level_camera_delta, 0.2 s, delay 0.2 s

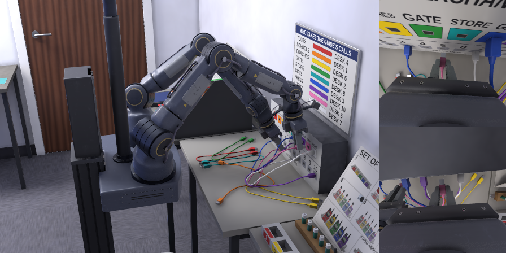R 385 775 1546, 20 98 4, 22 0 -98, 14. L 348 854 1700, 47 88 11, 22 1 -98, 14. Base. Camera 938, -1 40 91, 100 3 0

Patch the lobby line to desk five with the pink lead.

R510502503499501501486 L509503504499501499486
